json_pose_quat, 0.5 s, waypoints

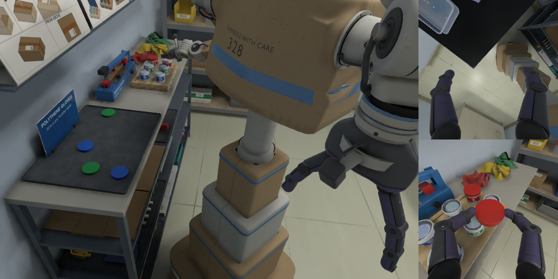R -144 -757 130, -17 -87 -47, -98 20 0, 50, tips 0 -30 146, 0 36 146. L 348 398 419, 0 0 -100, 0 -100 0, 126, tips 0 75 146, 0 -74 147. Base. Camera 638 462 722, -53 -58 -62, -77 63 6
{"right": {"position": [-0.144, -0.757, 0.130], "rotation": [0.398, 0.544, -0.663, 0.326], "gripper": 0.050, "thumb": [0.000, -0.030, 0.146], "index": [0.000, 0.036, 0.146]}, "left": {"position": [0.348, 0.398, 0.419], "rotation": [0.001, 1.000, 0.000, -0.001], "gripper": 0.126, "thumb": [0.000, 0.075, 0.146], "index": [0.000, -0.074, 0.147]}, "base": [0.000, 0.000, 0.000]}

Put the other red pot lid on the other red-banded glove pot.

{"right": {"position": [-0.156, -0.768, 0.111], "rotation": [0.399, 0.543, -0.664, 0.326], "gripper": 0.035, "thumb": [0.000, -0.006, 0.138], "index": [0.000, 0.001, 0.136]}, "base": [0.000, 0.000, 0.001]}
